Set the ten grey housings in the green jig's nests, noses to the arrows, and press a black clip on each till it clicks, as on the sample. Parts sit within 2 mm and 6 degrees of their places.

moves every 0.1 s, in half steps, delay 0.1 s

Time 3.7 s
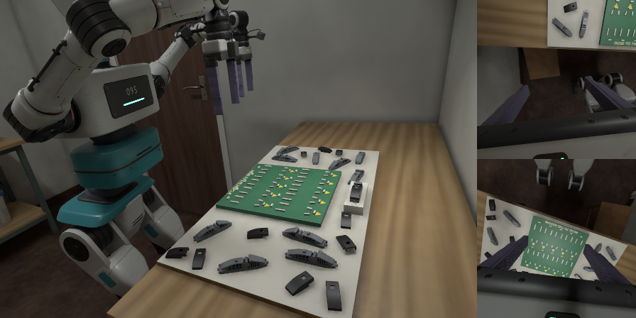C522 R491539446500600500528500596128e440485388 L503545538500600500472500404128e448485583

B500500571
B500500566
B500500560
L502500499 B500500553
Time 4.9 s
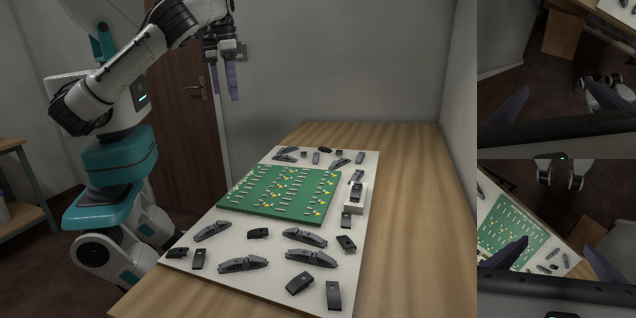C522 R494539486500600500492500600128e469485416 L474545576500600500508500400128e402484599

B546500501
B554500501
L500500500 B557500500
B555500500
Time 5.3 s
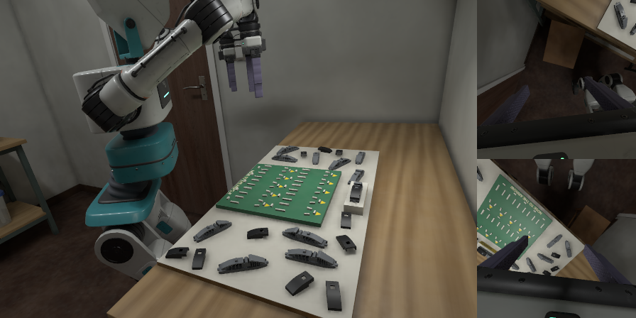C522 R516539488500600500491500600128e487485418 L495545578500600500508500400128e420484600

B547500500
B536500500
B521500500
B507500498
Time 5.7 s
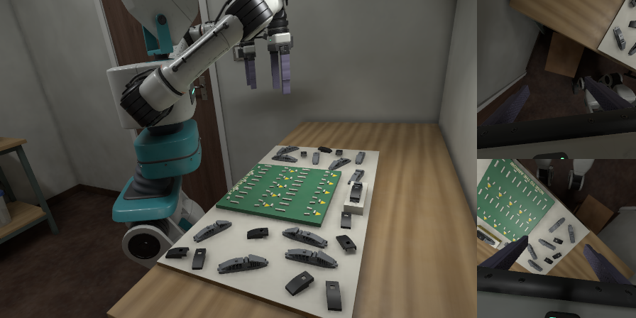C522 R535540489500600500491500600128e508485420 L514546580499600500508500400128e442484602

B500500490
B498500478
R503500497 B499500464
L503502497 B500500451
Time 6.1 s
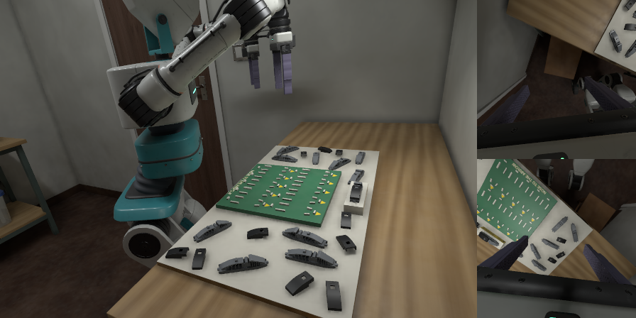C522 R536539485500600500496500600128e508485417 L519545576500600500504500400128e447484602

R500500497 B501500441
B501500433
L502498499 B501500429
B500500428
